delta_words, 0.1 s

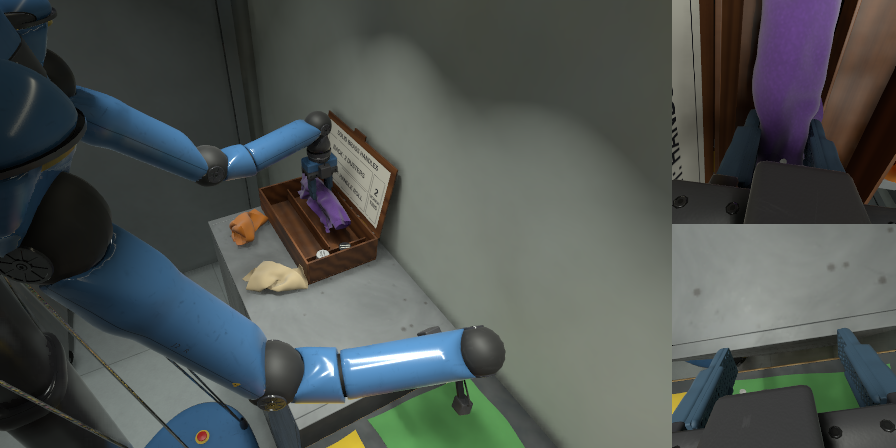R 159 753 474, -28 83 49, 88 2 47, 94. L -47 753 1034, 1 100 0, -89 1 -46, 40. Base. Camera 880, 0 65 76, 100 0 0

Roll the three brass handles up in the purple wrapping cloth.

R right 0 L right 4 down 16 away 3 tipaway 0 close 9 B500500500
